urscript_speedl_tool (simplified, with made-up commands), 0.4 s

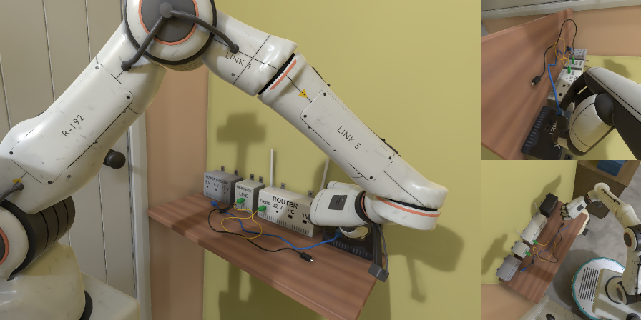R 271 319 603, 47 64 60, -79 0 62, 2, tips 21 50 154, 26 83 157, 9 64 88, -15 62 78, -32 60 72. Base. Camera 1228, 1 23 97, 100 -5 0

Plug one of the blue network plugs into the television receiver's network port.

speedl(in_tool([-0.005, 0.004, 0.000, 0.00, 0.00, 0.00]), a=5)
rq_move(255)
set_thumb([0.000, 0.000, 0.000])
set_index([0.000, 0.000, 0.000])
set_middle([0.000, 0.000, 0.000])
set_ring([0.000, 0.000, 0.000])
set_little([0.000, 0.000, 0.000])
set_base([0.000, 0.000, 0.000])
